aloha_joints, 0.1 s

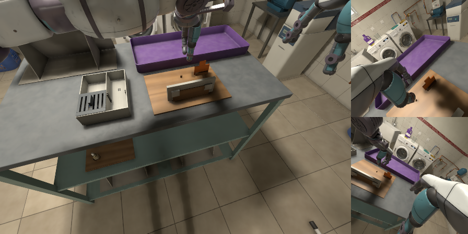R joints 58 125 -18 135 94 -43 42, 537 -412 240, 0 0 -100, 100 0 0, 119, tips 21 -14 152, 30 130 154, 6 130 155. L joints 128 16 -88 98 58 -80 75, 769 -168 126, -2 -1 -100, -98 18 2, 28, tips 21 -34 153, 30 -82 154, 5 -82 155. Torso joints 287. Base. Camera 248 -14 446, 58 -11 -81, -19 -98 0
[2.237, 0.277, -1.543, 1.707, 1.020, -1.402, 1.303, 0.23, 0.021, -0.034, 0.153, 0.030, -0.082, 0.154, 0.005, -0.082, 0.155, 1.007, 2.183, -0.307, 2.357, 1.639, -0.746, 0.742, 1.00, 0.021, -0.014, 0.152, 0.030, 0.130, 0.154, 0.006, 0.130, 0.155, 0.287, 0.000, 0.000, 0.000]

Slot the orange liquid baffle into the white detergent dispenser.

[2.245, 0.137, -1.567, 1.575, 0.981, -1.497, 1.459, 0.23, 0.021, -0.034, 0.153, 0.029, -0.083, 0.154, 0.005, -0.082, 0.155, 1.006, 2.180, -0.310, 2.358, 1.635, -0.742, 0.744, 1.00, 0.021, -0.014, 0.152, 0.030, 0.130, 0.154, 0.006, 0.130, 0.155, 0.288, 0.000, 0.000, 0.000]
